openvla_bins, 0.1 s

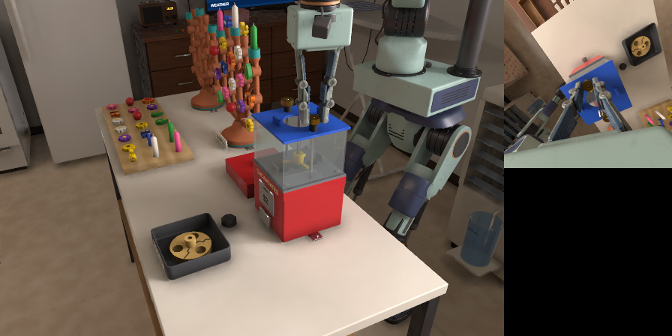R 114 -104 771, 2 87 50, -99 10 -13, 23. Base. Camera 578, -3 -86 -51

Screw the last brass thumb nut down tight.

128 128 128 129 150 140 64 128 128 128
